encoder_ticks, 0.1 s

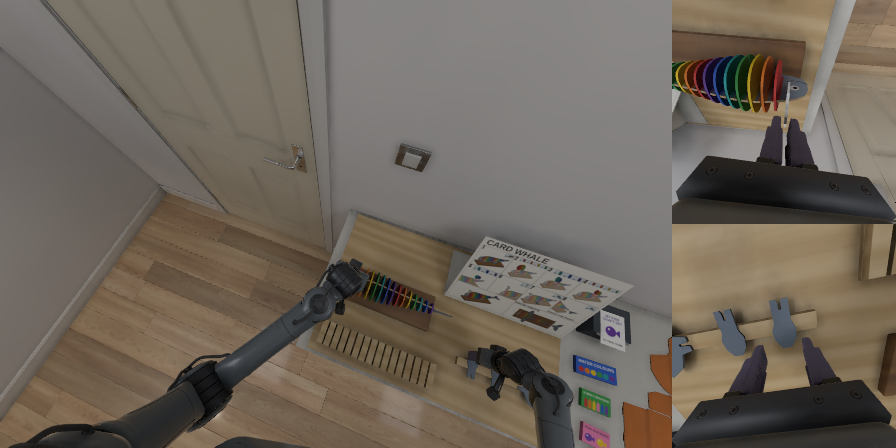R joints -23 22 19 76 -44 -50 40, 210 -474 64, 0 0 -100, 24 97 0, 50. L joints 3 5 -46 93 6 -73 20, 408 -25 223, 32 -14 -94, 35 93 -2, 11. Torso joints 772. Base. Camera 218 8 1041, 39 5 -92, 13 -99 0
1790,2298,2263,2908,1543,1479,2508,50,2084,2110,1527,3111,2120,1223,2274,11,772,0,0,2048

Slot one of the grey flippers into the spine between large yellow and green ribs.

1790,2298,2263,2908,1543,1479,2509,50,2024,2075,1682,3147,1895,1257,2184,11,772,0,0,2048
